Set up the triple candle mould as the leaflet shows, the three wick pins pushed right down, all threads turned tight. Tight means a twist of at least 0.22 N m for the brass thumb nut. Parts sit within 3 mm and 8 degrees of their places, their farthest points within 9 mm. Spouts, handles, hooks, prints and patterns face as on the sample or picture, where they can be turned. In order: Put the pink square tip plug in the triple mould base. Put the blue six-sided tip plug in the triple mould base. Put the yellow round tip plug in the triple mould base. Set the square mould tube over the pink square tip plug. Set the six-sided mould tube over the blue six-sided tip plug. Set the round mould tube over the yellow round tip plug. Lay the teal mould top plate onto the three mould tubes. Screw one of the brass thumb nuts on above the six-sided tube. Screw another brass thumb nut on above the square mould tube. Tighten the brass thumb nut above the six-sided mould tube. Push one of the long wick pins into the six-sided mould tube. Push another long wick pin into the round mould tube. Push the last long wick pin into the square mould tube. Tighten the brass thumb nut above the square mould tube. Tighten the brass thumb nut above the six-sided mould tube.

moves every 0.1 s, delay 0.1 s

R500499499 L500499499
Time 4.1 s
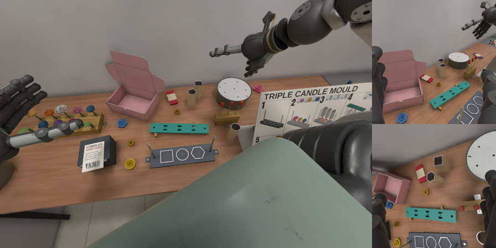C557 R536574366464574557591540505126t500425645i523574647m500574647r477574647e624548304 L427557303558507581581510442126t500576645i523426647m500426647r477426647e378601189 E470556

Li500498499r500498499
Li500490495r500490495
Li500486493r500486493
Li500480489r500480489
Li500485491r500485491
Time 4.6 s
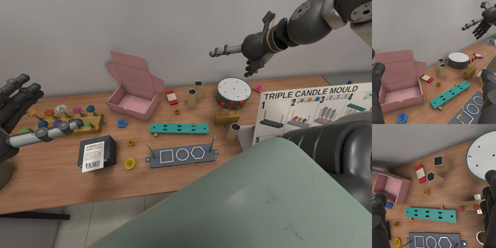C557 R536574366464574557591540505126t500425645i523574647m500574647r477574647e624548304 L427557303558507581581510442126t500576645i523412640m500426647r477412640e378601189 E470556

Li500487491r500487491
Li500491492r500491492
hold
hold
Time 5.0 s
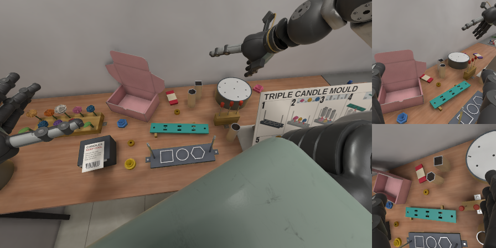C557 R536574366464574557591540505126t500425645i523574647m500574647r477574647e624548304 L427557303558507581581510442126t500576645i523399630m500426647r477399630e378601189 E470556

Ri500503499r500503499
Ri500511495r500511495 Li500499500r500499500
Ri500517491r500517491 Li500500501r500500501
Ri500521487r500521487 Li500500501r500500501
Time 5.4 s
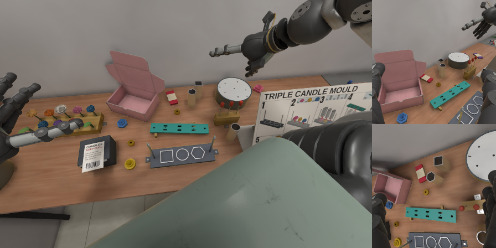C557 R536574366464574557591540505126t500425645i523583643m500574647r477583643e624548304 L427557303558507581581510442126t500576645i523397628m500426647r477397628e378601189 E470556

Ri500517489r500517489
Ri500512492r500512492
Ri500508494r500508494 Li500499499r500499499
hold
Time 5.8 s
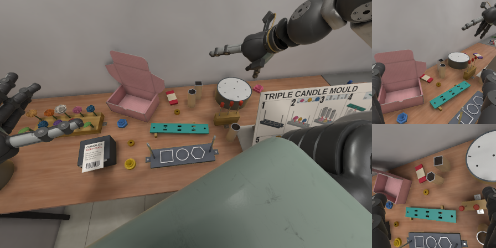C557 R536574366464574557591540505126t500424645i523602630m500574647r477602630e624548304 L427557303558507581581510442126t500576645i523399630m500426647r477399630e378601189 E470556

hold
R500497498 L500498498
R500492498e500492500 L500492498e500493500
R500484499e500484500 L500484499e501485500
R500478499e500478500 L500477499e500478500
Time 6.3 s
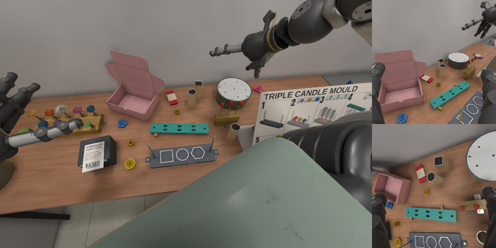C557 R536573366464574557591540505126t500424645i523603629m500574647r477603629e624546304 L427557303558507581581509442126t500576645i523399630m500426647r477399630e378599189 E470556

R501473499e499476502 L501474498e498475502
R500472498e499477503 L501473498e497476502
R500476499e499478502 L500476499e499478501
R500479499e500478500 L500478499e500479500
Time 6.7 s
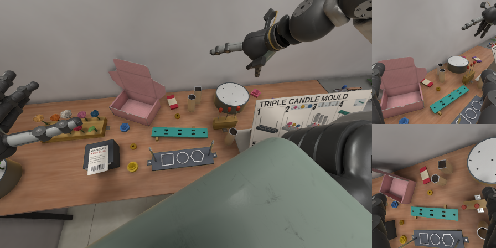C557 R536572366464574557591540505126t500424645i523603629m500574647r477603629e624546305 L427555303558507581581510442126t500576645i523399630m500426647r477399630e377599190 E470556

R500478499e500478500 L500478499e500479500
R500478498e500479501 L500479498e500479500
R500478499e500479501 L500479498e500480500
R500479499e500479500 L500480499e500480500
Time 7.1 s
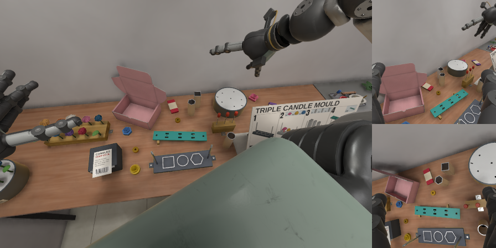C557 R536572366464574557591540505126t500424645i523603629m500574647r477603629e624546305 L427555303558507581581510442126t500576645i523399630m500426647r477399630e377599190 E470556

R500482499e500481499 L500482499e502482499
R500487499e501484497 L500488499e504486497
hold
hold
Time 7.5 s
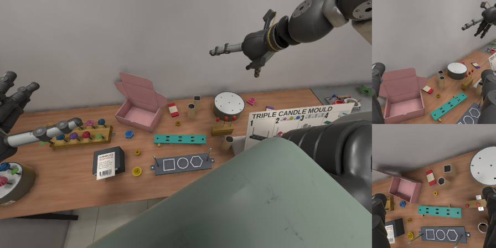C557 R536573366464574557591540505126t500424645i523603629m500574647r477603629e624548304 L427557303558507581581510442126t500576645i523399630m500426647r477399630e379601189 E470556

L500499499
L500498499
hold
R502501499t500502500m500498500
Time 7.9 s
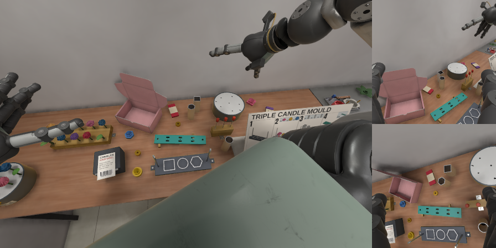C557 R536573366464574557591540505126t500424645i523603629m500574647r477603629e624548304 L427557303558507581581509442126t500576645i523399630m500426647r477399630e378601189 E470556

R508509504500503499500t500505500m500495500
R514519509499505497500t500509500m500492500e504496493
R519525514498506496500t500510500m500490500e505492491
R522529516498507496500t500510500m500489500e504492491
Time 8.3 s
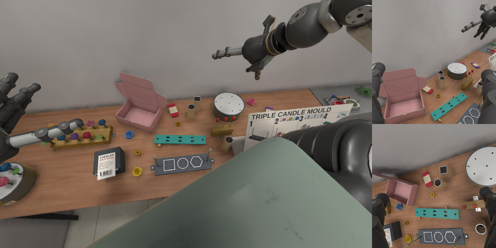C557 R540580369469576557593537500118t500431645i523603629m500567647r477603629e626547301 L427557303558507581581510442126t500576645i523399630m500426647r477399630e379601189 E470556

R525534518498509496500t500509500m500489500
R527537520498510495500t500507499m500489499
R528537521497510495500t500506499m500489499
R528537521497509495500t500506500m500489500
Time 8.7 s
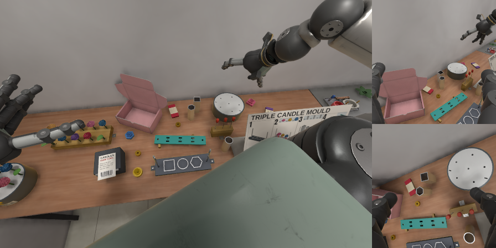C557 R552596378482580557594531487094t500441645i523603629m500553647r477603629e626546300 L427558303558507581581510442126t500576645i523399630m500426647r477399630e379601188 E470556

R528538521498509494500t500507500m500489500
R528538520498510494500t500508500m500489500
R528538521498510495500t500509500m500488500
R528537521498510495500t500509500m500489500
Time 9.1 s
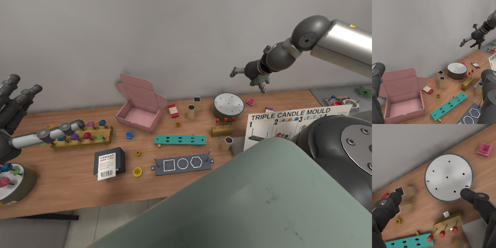C557 R564613388496583555593522472075t500448645i523603629m500540646r477603629e625546304 L427558303558507581581510442126t500576645i523399630m500426647r477399630e379601188 E470556

R527538521497510494500t500509500m500495500
R527538521497510494500t500509500m500496500
R527538521498509495500t500509500
R527537521498509495500t500509500
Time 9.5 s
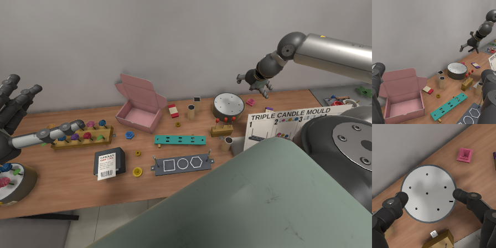C557 R577630397511585551590513458057t500457645i523603629m500533647r477603629e620547312 L427558303558507581581510442126t500576645i523399630m500426647r477399630e379601188 E470556

R528537521498510495500t500503499m500494499
R528538521498510494500t500513498i500498502m500479495r500498502
R527538522498510494500t500502500i500500499m500501500r500500499
R526536521498509495500t500503500m500501501
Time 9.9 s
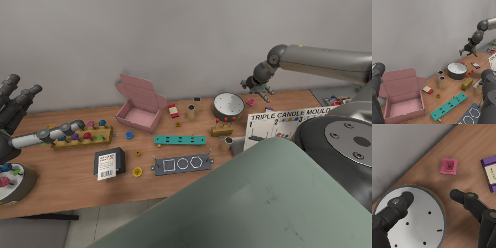C557 R590647407525586545584504445037t500466644i523602630m500521644r477602630e611551323 L427558303558507581581510442126t500576645i523399630m500426647r477399630e379601188 E470556

R523532518498508496500m500511502
R520528515498507496500i500504496m500506501r500504496
R518524513498506496500i500504496r500504496
R514519511499505497500
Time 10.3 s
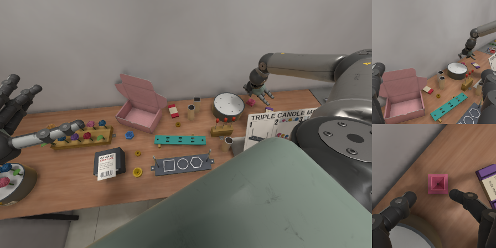C557 R600662415535585538577497436045t500467645i523599632m500530646r477599632e601558332 L427558303558508581581510442126t500576645i523399630m500426647r477399630e379601188 E470556

R508510505500503498500
R502502501
hold
Ri500504496r500504496
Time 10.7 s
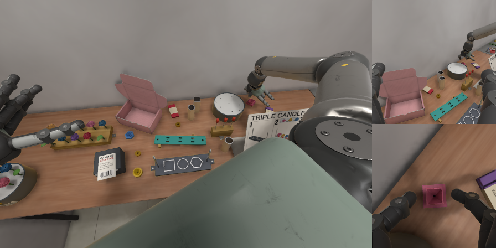C557 R603666417539585536574495433046t500467645i523599632m500531647r477599632e599560334 L427558303558508581581510442126t500576645i523399630m500426647r477399630e379601188 E470556

hold
hold
R500498498i500504496r500504496
R500497498
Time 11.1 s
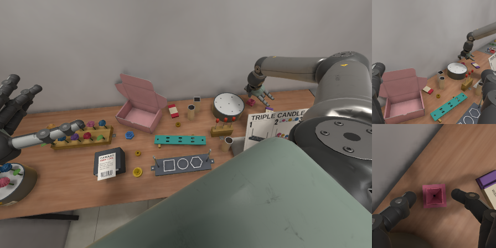C557 R603666417539585537574495433046t500467645i523599633m500531647r477599633e599560334 L427558303558507581581510442126t500576645i523399630m500426647r477399630e379601188 E470556

hold
Ri500504496r500504496
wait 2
R499504499i500504496r500504496
R500512499
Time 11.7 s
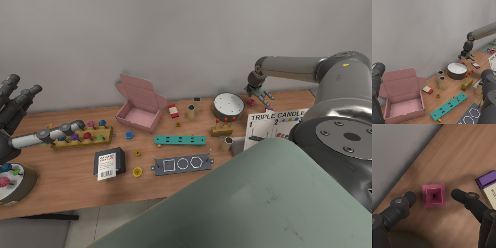C557 R603666417539585537574495433046t500467645i523598633m500531647r477598633e598560334 L427558303558507581581510442126t500576645i523399630m500426647r477399630e379601188 E470556

R500518498
R500521498
R500520499i500504496r500504496
R500518499
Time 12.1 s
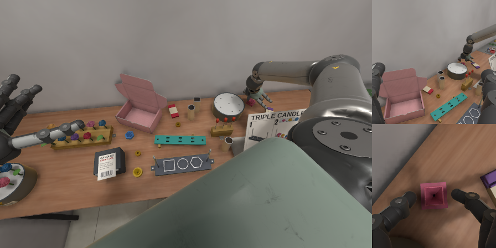C557 R603674417539585536574495433046t500467645i523598633m500531647r477598633e595565336 L427558303558507581581510442126t500576645i523399630m500426647r477399630e379601188 E470556

R499512498
R499505498i500507494r500507494
hold
Ri500504496r500504496
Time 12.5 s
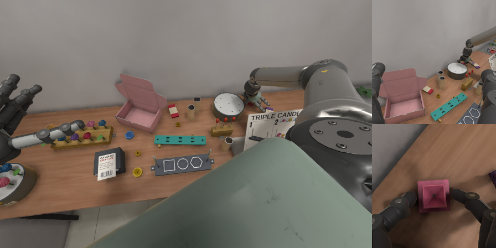C557 R603679417539585537574495433046t500467645i523600632m500531647r477600632e593567337 L427558303558507581581510442126t500576645i523399630m500426647r477399630e379601188 E470556

hold
Rt500504500m500496500
Rt500505500m500495500
Rm500495500
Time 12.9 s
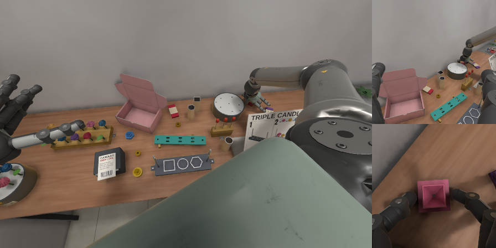C557 R603679417539585537574495433044t500468645i523599633m500530647r477599633e593567337 L427558303558507581581510442126t500576645i523399630m500426647r477399630e379601188 E470556

Rt500505500m500495500
Rt500505500m500495500
Rt500505500m500495500
Rt500505500m500495500
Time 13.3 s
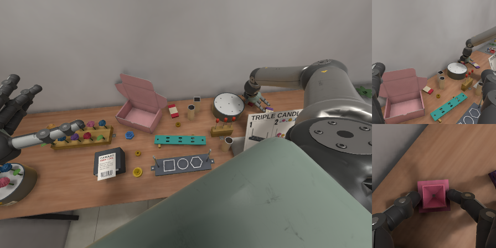C557 R603679417539585537574495433032t500474645i523598633m500523647r477598633e593567337 L427558303558507581581510442126t500576645i523399630m500426647r477399630e379601188 E470556

Rt500505500m500499500
Rt500505500
Rt500503499m500493498
Rt500507498i500501499m500484495r500501499
Rt500511496i500498502m500477492r500498502
R500499499t500512496i500495504r500495504
Rt500513496i500495504m500477492r500495504
Ri500495504r500495504
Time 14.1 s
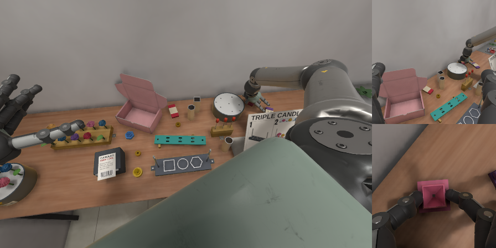C557 R603679417539585537574495433028t500477645i523595636m500523647r477595636e593567337 L427558303558507581581510442126t500576645i523399630m500426647r477399630e379601188 E470556

Ri500496503r500496503
Ri500497502r500497502
R500493499
R500484499
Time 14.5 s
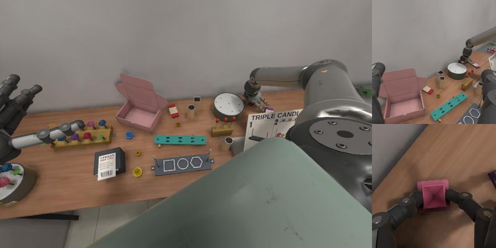C557 R603678417539585537574495433028t500477645i523590639m500523647r477590639e594566337 L427558303558507581581510442126t500576645i523399630m500426647r477399630e379601188 E470556

R500470499i500498501r500498501
R500459499
R500450499i500497501r500497501
R499447498i500497502m500477491r500497502
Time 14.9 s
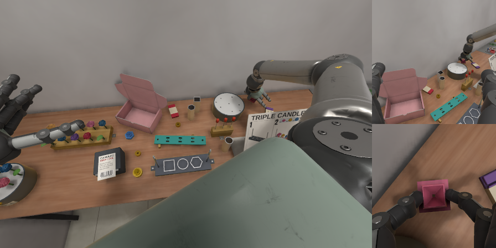C557 R603665417539585537574495433028t500477645i523587641m500523647r477587641e601559333 L427558303558507581581510442126t500576645i523399630m500426647r477399630e379601188 E470556

R495447498i500496502r500496502
R489448497i500495502r500495502
R479454495i500498501r500498501
R468461493i500497501r500497501
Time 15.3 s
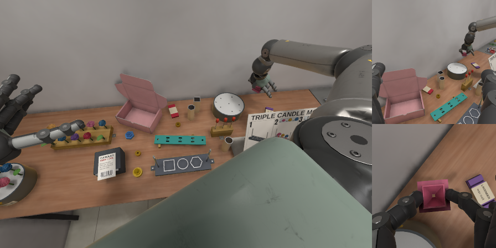C557 R600643416539585537574495433028t500477645i523582643m500523647r477582643e605552330 L427558303558507581581510442126t500576645i523399630m500426647r477399630e379601188 E470556

R458472492i500496502r500496502
R451482491e481496518
R447491490499501500500e475497522
R447495490e472496523
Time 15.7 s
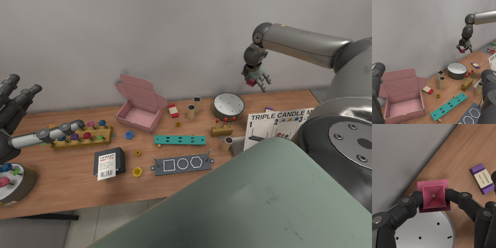C557 R581632413539584537574495433028t500477645i523579645m500523647r477579645e598549336 L427557303558507581581510442126t500576645i523399630m500426647r477399630e378601189 E470556

R447499489e467493523 Le500500500
R447500488e463486523 Le500500501
R448499489e459481522 Le500501501
R449498489e456480520
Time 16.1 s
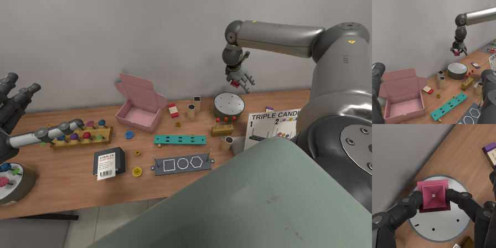C557 R559631409539585536574495433028t500477645i523578645m500523647r477578645e584544345 L427557303558507581581510442126t500576645i523399630m500426647r477399630e379601188 E470556

R448499489e453483518
R449499489e452486515
R449499489e450487512
R448499490e446486509
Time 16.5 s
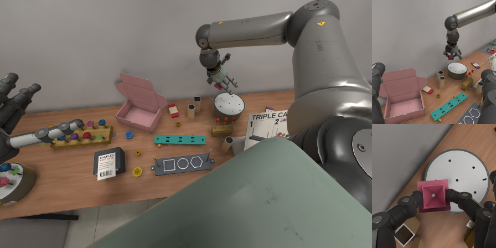C557 R537631405539584536574495433028t500477645i523578645m500523647r477578645e564537352 L427557303558507581581510442126t500576645i523399630m500426647r477399630e379601188 E470556

R451500490e445483505
R454499491e447483501
R462498492e458491499
R471499493e470497498
